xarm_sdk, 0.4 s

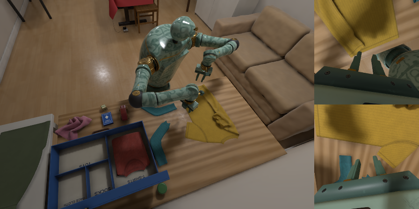R 506 -212 875, 2 15 -99, 100 -8 1, 37. L 407 57 882, 1 -5 -100, -89 -45 2, 31. Base. Camera 694 -720 1677, -37 40 -84, 70 71 4
right.set_servo_cartesian([506.3, -211.6, 874.7, 179.5, -8.8, 85.5])
right.set_gripper_position(288)
left.set_servo_cartesian([407.3, 57.4, 882.0, 179.0, -2.8, -62.9])
left.set_gripper_position(237)
base.move(0.0, 0.0, 0.0)

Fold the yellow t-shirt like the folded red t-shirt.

right.set_servo_cartesian([531.1, -240.5, 866.8, 179.3, -6.0, 70.6])
left.set_servo_cartesian([390.5, 18.9, 872.4, 179.6, -1.8, -77.7])
base.move(0.1, -0.3, 0.0)
